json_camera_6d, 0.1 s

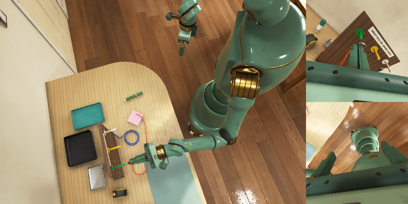R 148 -279 989, 5 33 94, 27 -91 31, 110. L -93 273 964, -95 31 3, -31 -91 -27, 1. Base. Camera 1229, -5 -33 -94
{"right": {"position": [0.148, -0.279, 0.989], "rotation": [-0.961, -0.241, 0.137, 0.272, -0.911, 0.309], "gripper": 0.110}, "left": {"position": [-0.093, 0.273, 0.964], "rotation": [0.061, 0.262, -0.963, -0.308, -0.913, -0.268], "gripper": 0.001}, "base": [0.000, 0.000, 0.000]}

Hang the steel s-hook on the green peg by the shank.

{"right": {"position": [0.148, -0.279, 0.989], "rotation": [-0.961, -0.241, 0.137, 0.272, -0.911, 0.309], "gripper": 0.110}, "left": {"position": [-0.098, 0.274, 0.964], "rotation": [0.061, 0.262, -0.963, -0.308, -0.913, -0.268], "gripper": 0.000}, "base": [0.000, 0.000, 0.000]}
